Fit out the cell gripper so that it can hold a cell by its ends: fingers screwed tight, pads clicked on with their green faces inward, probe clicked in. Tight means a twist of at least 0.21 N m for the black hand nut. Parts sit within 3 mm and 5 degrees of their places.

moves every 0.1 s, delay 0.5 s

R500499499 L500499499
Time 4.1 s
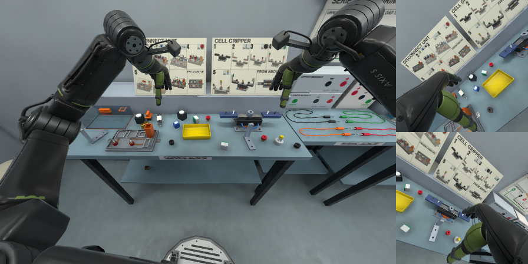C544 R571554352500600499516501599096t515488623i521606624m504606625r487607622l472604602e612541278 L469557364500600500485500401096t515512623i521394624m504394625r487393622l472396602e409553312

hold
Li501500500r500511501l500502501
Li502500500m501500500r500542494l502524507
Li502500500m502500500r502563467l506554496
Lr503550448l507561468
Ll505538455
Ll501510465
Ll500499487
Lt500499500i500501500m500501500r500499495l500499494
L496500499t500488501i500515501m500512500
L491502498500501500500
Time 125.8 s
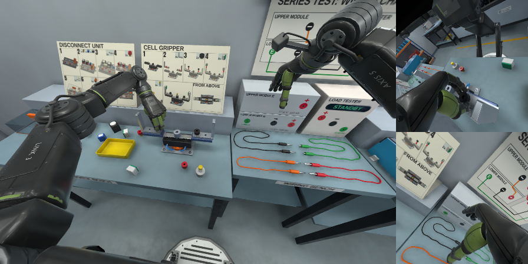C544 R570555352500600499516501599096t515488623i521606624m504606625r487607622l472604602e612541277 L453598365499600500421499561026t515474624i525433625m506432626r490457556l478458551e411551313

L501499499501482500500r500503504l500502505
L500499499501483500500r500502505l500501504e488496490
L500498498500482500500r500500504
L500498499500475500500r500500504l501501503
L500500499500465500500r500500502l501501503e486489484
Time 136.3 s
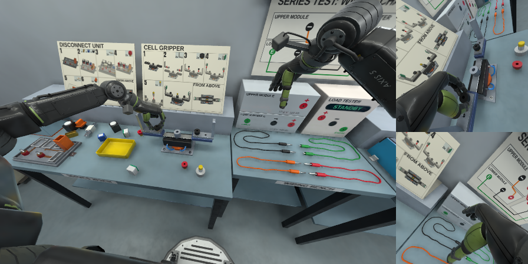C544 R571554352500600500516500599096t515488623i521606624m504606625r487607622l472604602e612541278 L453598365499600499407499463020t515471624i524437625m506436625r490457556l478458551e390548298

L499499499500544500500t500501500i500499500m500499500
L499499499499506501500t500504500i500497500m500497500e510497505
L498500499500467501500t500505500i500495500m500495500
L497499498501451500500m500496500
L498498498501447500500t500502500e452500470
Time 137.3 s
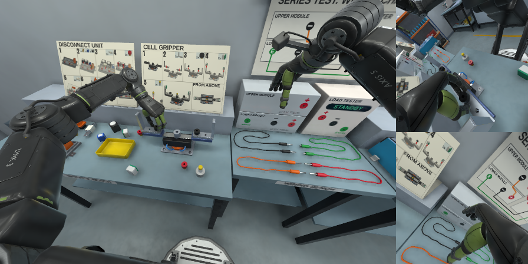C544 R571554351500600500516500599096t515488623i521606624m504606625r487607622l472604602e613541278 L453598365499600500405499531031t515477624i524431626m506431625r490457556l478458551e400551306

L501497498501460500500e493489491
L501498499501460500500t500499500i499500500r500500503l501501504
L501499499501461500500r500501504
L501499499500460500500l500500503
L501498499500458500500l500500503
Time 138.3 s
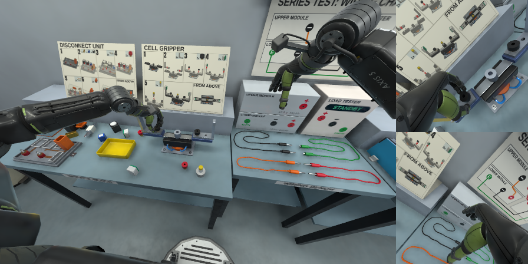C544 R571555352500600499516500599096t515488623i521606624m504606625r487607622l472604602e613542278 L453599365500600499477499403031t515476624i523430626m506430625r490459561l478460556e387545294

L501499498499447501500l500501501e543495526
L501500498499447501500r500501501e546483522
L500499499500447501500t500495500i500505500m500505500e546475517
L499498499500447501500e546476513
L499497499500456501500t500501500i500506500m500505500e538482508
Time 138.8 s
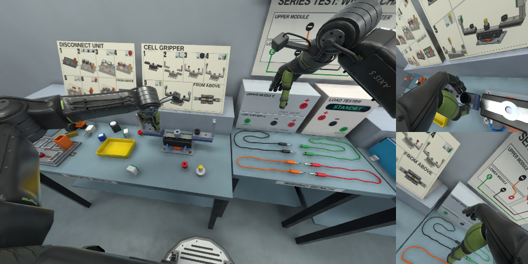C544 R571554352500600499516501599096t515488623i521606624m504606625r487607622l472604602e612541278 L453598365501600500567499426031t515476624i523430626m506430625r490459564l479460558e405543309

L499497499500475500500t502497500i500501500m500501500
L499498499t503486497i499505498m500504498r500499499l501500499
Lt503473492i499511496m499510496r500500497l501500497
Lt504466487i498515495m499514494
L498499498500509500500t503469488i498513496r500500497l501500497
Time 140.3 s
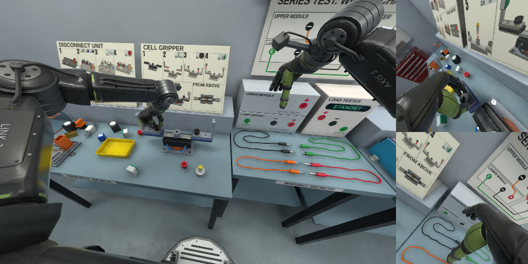C544 R570554352500600500516500599096t515488623i521606624m504606625r487607622l472604602e612541278 L453598365501600500583499444019t517472624i524438625m506438624r490460559l479460553e410527308

L497500498500544499500t497484495r500498499e479510482
L498500498500539500500i499508498m500507497
L498500499501537500500
L498500499501536499500t496484495i498509497e493517497
L498500499500536499500t495484495e496525502
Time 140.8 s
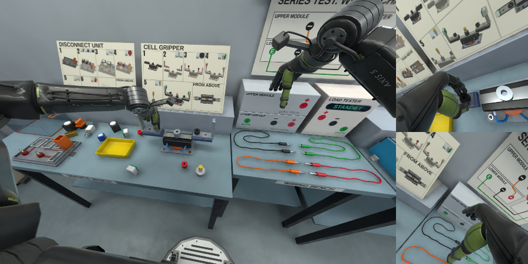C544 R571554352500600500516500599096t515488623i521606624m504606625r487607622l472604602e612541278 L453597365500600499491499400019t517471624i524437625m506437625r490459556l478459551e391531295

L498500499500538500500e501531508
L498500499500541500500t493483495i499511497e507531513
L499500499500544499500t491483494m500508497e514528518
L499500498500549499500t489483494i499513496
L499500498500553500500t489484494m500507497
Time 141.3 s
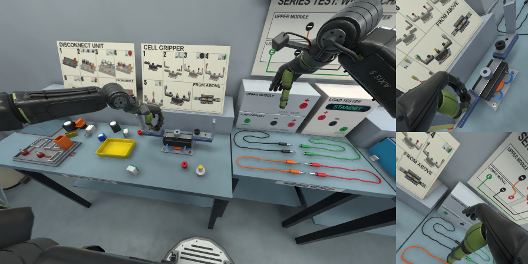C544 R571554352500600500516500599096t515488623i521606624m504606625r487607622l472604602e612541278 L453598365500600499430499428019t519470624i523436625m506437624r490457556l478459551e386538292

L500500496500555500500t493486495i499512496m501505498
L500500495499554500500t497490497i499512497m501503499
L499499493499555500500t504499500i499504499m500499500e554498532
L497498492499550501500t508506502i500498500m500494501e552495525
L495498492499515501500t507508502i500496500m500490503e517499509
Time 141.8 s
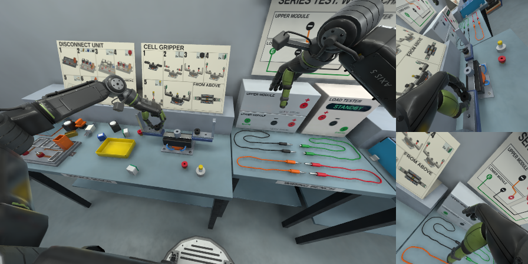C544 R571554352500600499516501599096t515488623i521606624m504606625r487607622l472604602e612541277 L453597365499600500400499504017t514468624i524433626m505440624r490457556l478459551e396550302

L499498498501489499500t505507501i500495500m500492501e493502497
Lt504503500i500496500
hold
Lm500498500r500501501l500500501
hold
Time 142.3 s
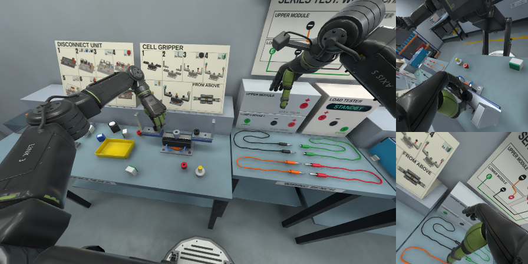C545 R570554351500600500516500599096t515488623i521606624m504606625r487607622l472604602e612541276 L453598364500600500433500575019t512470623i524432626m505440623r490457556l478459551e415550314

Lt500502500m500497501r500500503l501502502
Lt499503500m501497501r500501504l501503503
Li500501500m501497501r500501503l501501505
Lr500503504l500500504
L500499499r500502504l500500503
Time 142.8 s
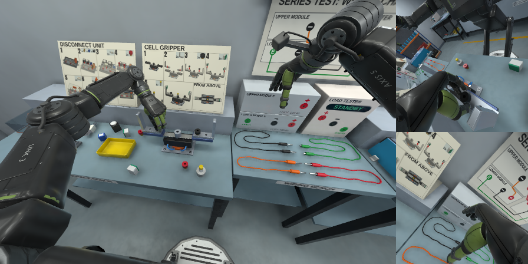C544 R571554352500600499516501599096t515488623i521606624m504606625r487607622l472604602e613541278 L454598365501600501424500566029t516474624i524428626m505433624r490458556l478459551e415550314

Lm500499500
Lr500500502l500500502
hold
L500499498500499500500t499499500i500502499m500501500r500499502l500500502
L500500498499495501500t500497500i500503499r500499501
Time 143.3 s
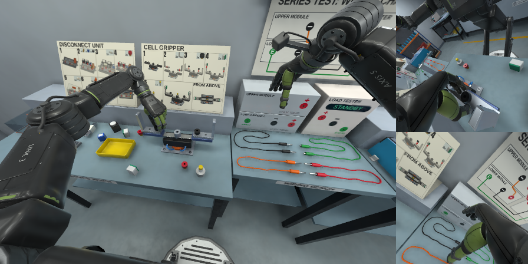C544 R571554352500600500516500599096t515488623i521606624m504606625r487607622l472604602e613541278 L454598365501600501424500566033t516477624i524428626m506429625r490461563l479461557e414550314

L500501497499490501500t500500501i500501500r500499501
L500501497500480501500t500497500i500502500m500502500l501500500
L500500498500469501500t500501500i500499500m500501500
L499499498500463500500e466499479
L499498498500461499500i500499500m500499500
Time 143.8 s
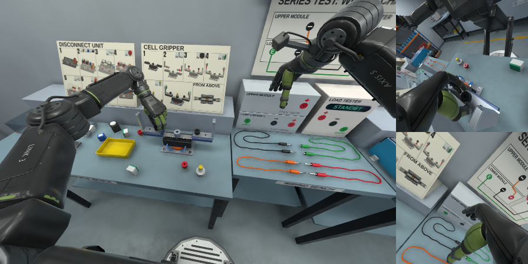C544 R571554352500600499516500599096t515488623i521606624m504606625r487607622l472604602e612541278 L454598365500600500421500562030t515476624i524431625m506430625r490460566l478461560e414551314

L500498498501461499500
L501499499501461500500
L501498499500472500500
L501498499500488499500
hold
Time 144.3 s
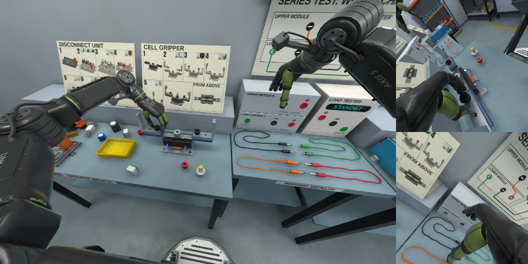C544 R571554352500600500516500599096t515488623i521606624m504606625r487607622l472604602e613541278 L454598365499600499401499512031t515476624i524430625m506431625r490460566l479461560e398551305

hold
hold
hold
Lt500496500i500504500m500504500
hold
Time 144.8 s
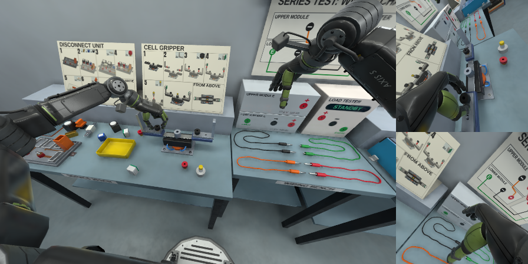C544 R571554352500600499516500599096t515488623i521606624m504606625r487607622l472604602e613541278 L454598365500600500404500472031t515476624i524430625m506430625r490460566l479461560e391550298

Lt500496500i500504500m500504500
Lt500501500i500504500m500505500
Li500504500
Li500504500m500505500
L500499499500502500500i500499500m500505500
L500499499500507500500m500502500
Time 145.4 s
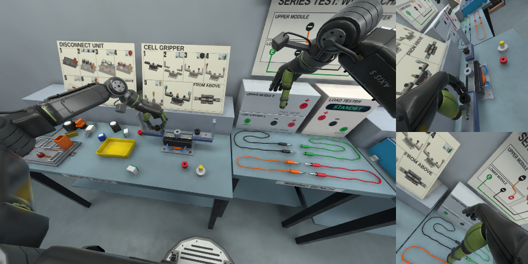C544 R571554352500600499516500599096t515488623i521606624m504606625r487607622l472604602e613541278 L454598365500600499404500472025t515474624i524434625m506434625r490460566l479461560e391550298

L500499499500512500500t501490498i499505499m500503498r500500499l500500499e507499508
L500499498500514500500t501481495i498510497m500507496r500500497l500500497
L500499498500514500500t501484496i499509498
L500498498500514500500t500482495i499510497m500508496r500500497l501500497
L501498498500514500500t500479494i498511497m499510496r500500497l501499497
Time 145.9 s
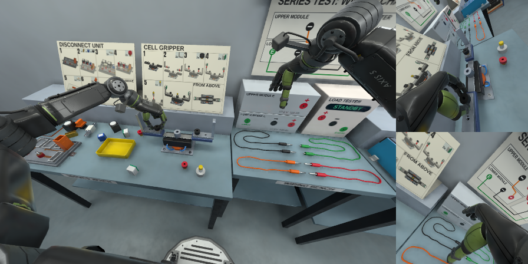C544 R571554352500600499516500599096t515488623i521606624m504606625r487607622l472604602e612541278 L454598365500600499402500479023t515476624i524436625m506439626r490460566l479461560e391551299

L501498498500514500500t499476492i498513496m499511495
L500498498500514500500t498473490i498514495m500513494r500500497l500500498
L500498498500514500500t497470488i498516494m500513494l500500498
L501498498500513501500r500499497l500500498
L500498498500509501500t494470488l500499498
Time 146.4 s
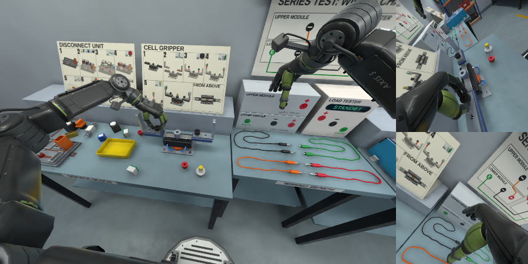C544 R571555352500600499516501599096t515488623i521606624m504606625r487607622l472604602e613541277 L454599365500600499400500505019t519472624i523437625m505440624r490460561l479460555e396551302

L500498498500506500500
L500498498500506500500t492471488i497517493r499499499l500499499
L500499498500500500500
hold
Lt491471488r500499499l500499499
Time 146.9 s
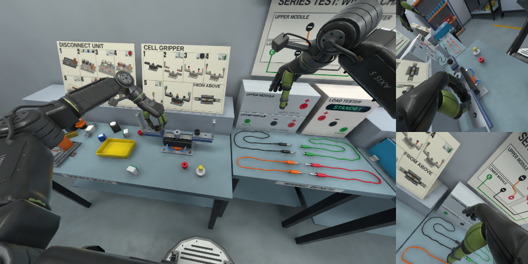C544 R571555352500600499516500599096t515488623i521606624m504606625r487607622l472604602e613541277 L454599365500600499403500525017t522471624i524438625m505441624r491459558l479460552e401552307

hold
Lt490471488i498516494r500499499
Lt495474490i498515494m501511494
Lt495488497i499507498m501505498
Lt500501500i500499500m500499500
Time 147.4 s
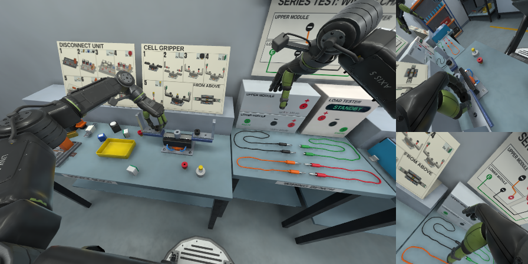C544 R571555352500600499516500599096t515488623i521606624m504606625r487607622l472604602e613541277 L454599365500600499403500526017t521471624i523438625m505441625r490457556l478458551e402552307

Lt500503500i500498500m499498500
Lt499504500i500496500m499496500
L500499499t497507500i500493500m500490500r500502503l501502502
Lt495505500m501489500r500502506l501503503
Lt495502500m502493500r500500505l500501504
Lt496499500r500500503l500501503
L500496499r500500502l500500505
L500493499r500500502
L500487498500498500500r500500502l500500503
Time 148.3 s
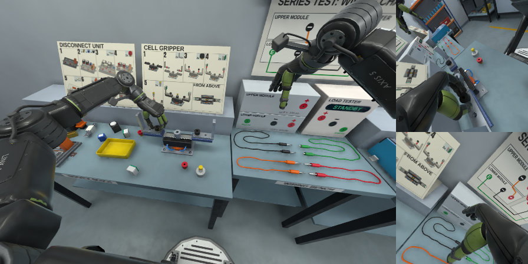C544 R571555352500600500516500599096t515488623i521606624m504606625r487607622l472604602e613541278 L454599365500600499404500526031t520478624i523431625m504433625r490459557l479459552e402552307

L500481497500495500500t500503500i500497500m500497500r500500502
L499478495500490500500t500504500i500496500r500500502
L497477493501485500500l501500501
L495482490501479500500r500501501
L494489486500475500500r500501501e474493476
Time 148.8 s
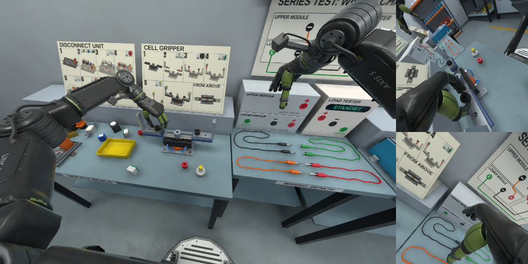C544 R571555352500600499516500599096t515488623i521606624m504606625r487607622l472604602e613541278 L454597365500600499403500526034t515478624i523429625m506428625r490459563l478461558e402551307

L492497483500473500500
L491503481500472500500
L491506480500472500500
L491507480500472500500
L491508480500472500500
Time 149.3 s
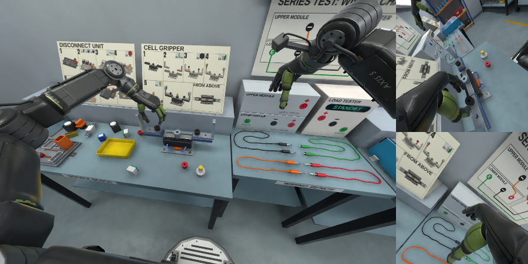C544 R571555352500600499516500599096t515488623i521606624m504606625r487607622l472604602e613541278 L452587362500600500400500498041t515482624i523425625m506425625r490459565l479461560e391547298

L491508479500472500500
L491508479500472500500
L491508480500472500500
L492507482500474500500
L493506484499478500500
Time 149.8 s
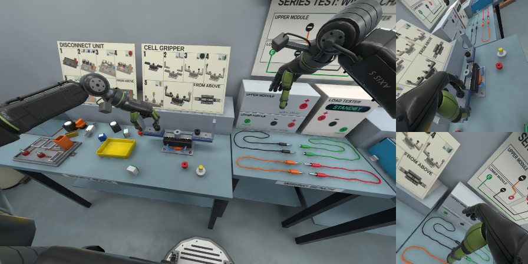C544 R571554352500600499516500599096t515488623i521606624m504606625r487607622l472604602e613541278 L446591351500600500418500443042t515482624i523425625m506425625r490460566l479461560e378548281

L495504488499484500500
L497502492500490500500
L499501495500495500500
L501500497500498501500
L501499499
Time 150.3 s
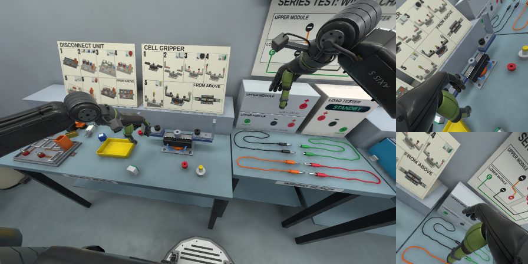C544 R571554352500600500516500599096t515488623i521606624m504606625r487607622l472604602e613541278 L442595342500600500451500413042t515482624i523425625m506425625r490460566l479461560e372549270

hold
hold
B494502500
B481507500
B469513500
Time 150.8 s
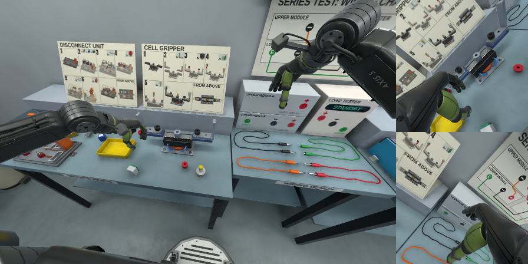C544 R571555352500600499516500599096t515488623i521606624m504606625r487607622l472604602e613541278 L440596339499600500463500407042t515482624i523425625m506425625r490460566l479461560e372550269

B463515500
B467513500
B479508500
L504502506499500500500
hold
